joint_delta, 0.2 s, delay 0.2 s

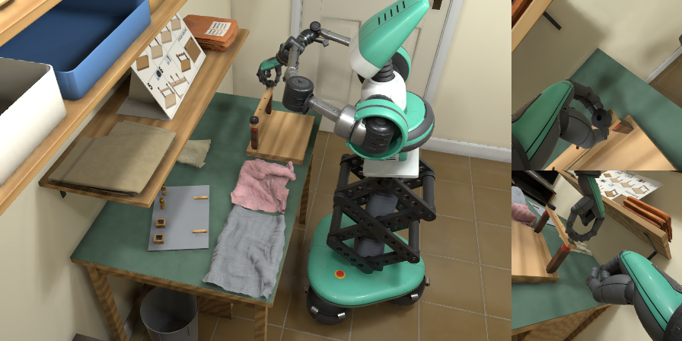R joints -6 66 26 91 129 -69 -70, 477 -418 163, 31 41 -86, 53 68 51, 0, tips 35 65 102, 20 42 64, 5 40 64, -10 38 59, -22 37 55. L joints 107 -17 -92 66 61 -79 75, 504 -247 186, 1 2 -100, -98 20 0, 29, tips 16 -24 124, 24 -68 125, 6 -68 125, -10 -43 56, -22 -42 51. Torso joints 198. Base. Camera 133 1469 1286, 18 -72 -67, -97 -25 0

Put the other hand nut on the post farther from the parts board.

R500500499500500500500500t500500501i500500500m500500500r500499500l500500500 L497499497498498503501485t501490498i499506499m500505498r500500500l500500500 B500500500
